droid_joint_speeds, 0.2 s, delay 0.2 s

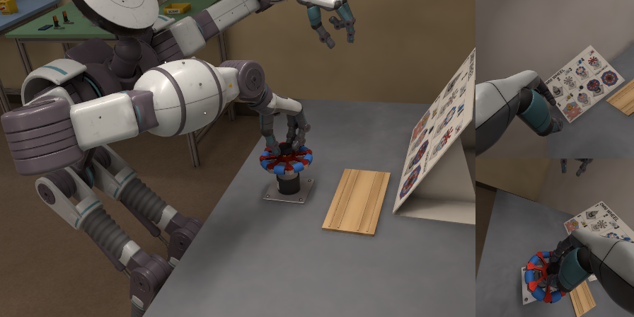R joints 150 44 -106 123 96 -46 16, 612 11 137, 0 -1 -100, 44 90 -1, 27, tips 22 34 153, 33 82 154, 9 82 154. L joints 150 79 -84 133 66 -79 55, 639 329 302, 32 6 -94, -95 0 -32, 22, tips 21 -29 153, 22 -87 155, 9 -55 92. Torso joints 283. Camera 1196 -1035 815, -49 71 -50, 85 50 -13

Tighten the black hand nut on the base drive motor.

[-0.32, -0.14, 0.44, 0.22, -0.79, -1.04, 1.77, 0.89, 0.000, 0.000, 0.000, 0.004, -0.005, -0.002, 0.000, 0.000, 0.000, 0.00, 0.01, 0.00, 0.01, 0.00, 0.01, 0.00, 0.81, 0.000, 0.000, 0.000, 0.000, 0.000, 0.000, 0.000, 0.000, 0.000, 0.003]
